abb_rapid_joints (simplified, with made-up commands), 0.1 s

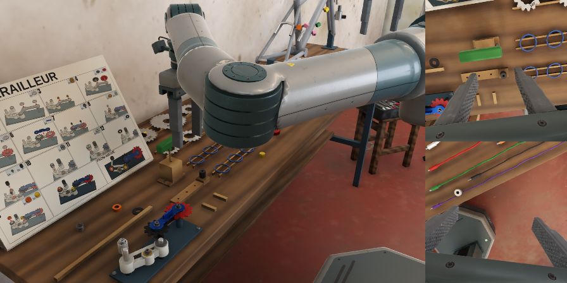R joints 125 94 -95 130 -72 114 -106, 326 -501 1009, 0 0 -100, -56 -83 0, 128. L joints 85 69 -78 115 91 -98 45, 514 415 904, 1 0 -100, 0 -100 0, 64. Torso joints 607. Base. Camera 3 1075 1323, 49 -74 -46, -83 -56 0
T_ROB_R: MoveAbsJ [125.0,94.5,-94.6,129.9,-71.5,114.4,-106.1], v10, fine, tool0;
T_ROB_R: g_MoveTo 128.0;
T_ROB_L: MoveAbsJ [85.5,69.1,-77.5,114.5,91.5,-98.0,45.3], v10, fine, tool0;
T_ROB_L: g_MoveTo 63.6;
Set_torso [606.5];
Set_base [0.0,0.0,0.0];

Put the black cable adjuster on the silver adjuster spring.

T_ROB_R: MoveAbsJ [124.9,94.6,-94.7,130.0,-71.8,114.1,-106.1], v10, fine, tool0;
T_ROB_L: MoveAbsJ [81.8,71.1,-79.6,120.0,89.1,-93.6,48.6], v300, fine, tool0;
T_ROB_L: g_MoveTo 39.6;
Set_torso [608.2];
Set_base [0.0,0.1,0.0];
